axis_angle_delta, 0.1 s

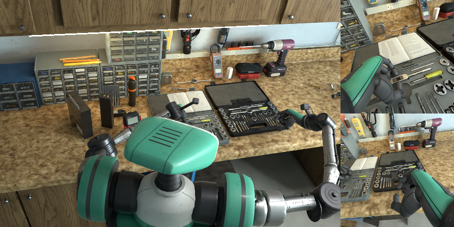R 553 -419 143, -1 67 -74, 100 1 0, 5, tips 17 32 107, 18 62 108, 6 43 74, -10 40 66, -21 39 59. L 647 -38 18, 17 -43 -89, -93 -37 1, 9, tips 18 -29 106, 18 -62 108, 6 -45 63, -10 -43 56, -22 -42 51. Base. Camera -515 -9 1070, 75 3 -66, 11 -99 8

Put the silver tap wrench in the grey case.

right gripper: 0.6; thumb: 0.0 -0.1 -0.1; index: 0.0 0.0 0.0; middle: 0.0 0.0 0.0; ring: 0.0 0.0 0.0; little: 0.0 0.0 0.0
left position: 0.0 0.0 0.0; gripper: 1.2; thumb: 0.0 0.2 0.0; index: -0.1 -0.4 0.0; middle: 0.0 0.1 0.7; ring: 0.0 0.2 0.4; little: 0.0 0.1 0.3
